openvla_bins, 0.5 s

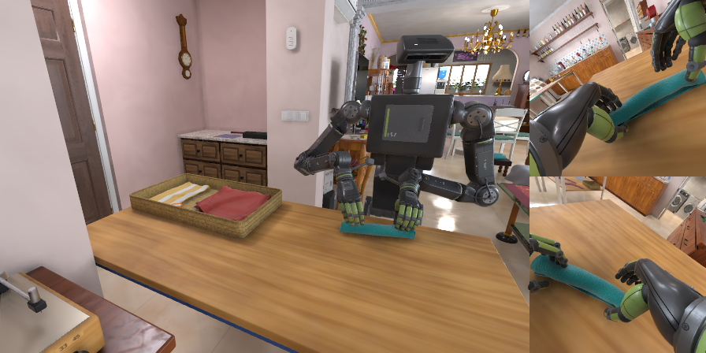R 338 146 949, 27 93 25, -16 30 -94, 64, tips 15 7 124, 21 86 126, 4 86 125, -12 87 122, -27 89 109. L 479 176 945, -33 95 -2, 24 10 97, 37, tips 15 -21 124, 21 -73 125, 4 -73 125, -12 -74 122, -28 -75 109. Base. Camera 1295, -1 -95 -31

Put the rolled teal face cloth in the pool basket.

161 133 115 148 127 125 169 128 128 128 128 128 128 128 128 128 128 128 128 128 129 128 128 128 129 123 128 129 98 128 128 128 128 128 128 128 128 128 128 128 128 128 128 128 128 128 128
